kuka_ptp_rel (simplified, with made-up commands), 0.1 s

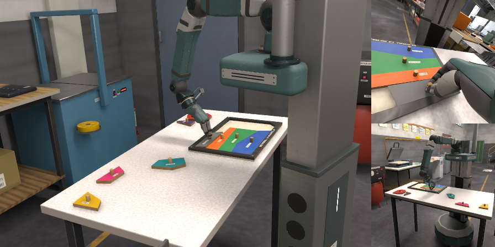R joints 3 77 85 59 -153, 411 -44 837, -13 -27 -95, -91 41 1, 1, tips 16 36 125, 16 59 125, 6 45 63. Torso joints 830. Base. Camera -569 985 1369, 70 -64 -32, -69 -72 -5

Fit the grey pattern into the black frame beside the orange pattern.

PTP_REL {A1 -0.26, A2 -0.09, A3 0.28, A4 -0.20, A5 0.20}
GRIP(0.3)
